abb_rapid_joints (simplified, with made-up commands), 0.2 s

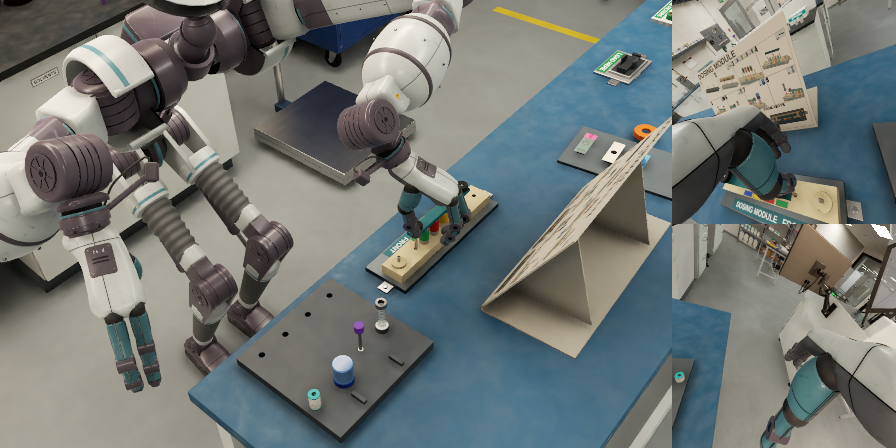R joints 125 74 -54 100 -114 101 -134, 703 -564 296, 0 1 -100, 86 -50 -1, 119, tips 21 -14 152, 30 130 154, 6 130 155. L joints 146 25 -105 104 72 -92 110, 771 11 106, -1 -1 -100, -84 -54 1, 36, tips 22 -30 153, 34 -86 154, 9 -86 154. Torso joints 292. Base. Camera 1399 -837 1116, -53 51 -68, 74 67 -7
T_ROB_R: MoveAbsJ [124.8,74.3,-54.4,100.2,-114.1,100.7,-134.1], v10, fine, tool0;
T_ROB_R: g_MoveTo 119.0;
T_ROB_R: Set_thumb [21.3,-13.6,151.9];
T_ROB_R: Set_index [29.9,129.6,153.6];
T_ROB_R: Set_middle [5.7,130.3,154.5];
T_ROB_L: MoveAbsJ [146.1,25.1,-105.1,104.4,72.2,-91.9,110.5], v10, fine, tool0;
T_ROB_L: g_MoveTo 35.6;
T_ROB_L: Set_thumb [21.6,-30.1,153.0];
T_ROB_L: Set_index [33.8,-85.9,154.2];
T_ROB_L: Set_middle [9.4,-86.3,154.3];
Set_torso [292.1];
Set_base [0.0,0.0,0.0];

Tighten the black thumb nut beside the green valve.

T_ROB_R: MoveAbsJ [124.8,74.2,-54.5,100.2,-114.1,100.7,-134.0], v10, fine, tool0;
T_ROB_R: Set_thumb [21.2,-13.5,151.9];
T_ROB_L: MoveAbsJ [146.4,25.5,-104.7,107.5,72.7,-93.4,113.1], v150, fine, tool0;
T_ROB_L: g_MoveTo 31.9;
T_ROB_L: Set_thumb [21.6,-35.1,152.0];
T_ROB_L: Set_index [33.8,-83.9,154.2];
T_ROB_L: Set_middle [9.4,-84.3,153.3];
Set_base [0.1,0.0,0.0];
